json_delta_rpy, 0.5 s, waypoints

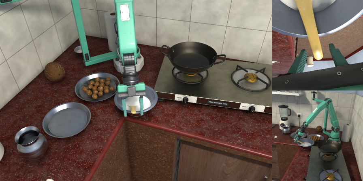R 468 -161 104, 51 -17 -84, 32 95 0, 57. Camera 1169 -407 867, -71 27 -65, 39 92 -5

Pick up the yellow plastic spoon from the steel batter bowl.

{"arm": {"grip": 0.00}}
